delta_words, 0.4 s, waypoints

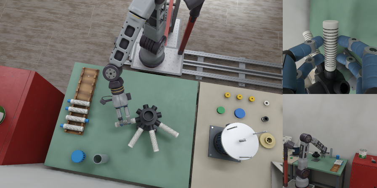R -81 952 168, 18 62 -77, -16 79 59, 22, tips 19 -18 145, 18 21 146, -18 20 146, -18 -19 146. Base. Camera 1804, 0 95 30, 100 0 0

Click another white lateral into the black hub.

R left 48 up 15 away 41 tipaway 2 ccw 12 tipleft 28 open 7t500495501i500503500m500503501r500496501 B500500500
